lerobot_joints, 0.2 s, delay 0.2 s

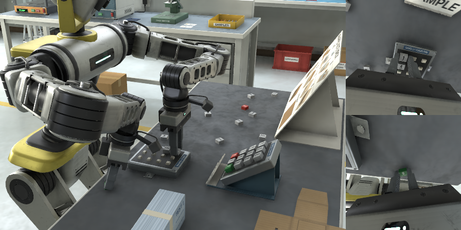R joints 100 36 -118 140 -85 74 -109, 195 -146 19, -26 -14 -95, 47 -88 0, 20. L joints 75 24 -84 123 -102 97 -82, 304 37 43, 0 0 -100, 0 -100 0, 25. Torso joints 355. Base. Camera 670 -878 588, -35 84 -41, 93 38 -1
{"right_j1.pos": 99.6, "right_j2.pos": 35.8, "right_j3.pos": -118.1, "right_j4.pos": 140.3, "right_j5.pos": -85.0, "right_j6.pos": 74.5, "right_j7.pos": -108.6, "right_grip.pos": 18, "left_j1.pos": 74.9, "left_j2.pos": 23.6, "left_j3.pos": -83.7, "left_j4.pos": 122.8, "left_j5.pos": -101.8, "left_j6.pos": 97.5, "left_j7.pos": -82.1, "left_grip.pos": 23, "t1.pos": 355.0, "forward.pos": 0.0, "left.pos": 0.0, "turn_left.pos": 0.0}

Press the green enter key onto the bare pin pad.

{"right_j1.pos": 103.5, "right_j2.pos": 33.1, "right_j3.pos": -112.7, "right_j4.pos": 138.9, "right_j5.pos": -76.6, "right_j6.pos": 74.9, "right_j7.pos": -103.9, "right_grip.pos": 0, "left_j1.pos": 76.4, "left_j2.pos": 25.8, "left_j3.pos": -81.4, "left_j4.pos": 124.2, "left_j5.pos": -99.0, "left_j6.pos": 98.8, "left_j7.pos": -80.0, "left_grip.pos": 33, "t1.pos": 356.0, "forward.pos": 0.0, "left.pos": 0.0, "turn_left.pos": 0.0}
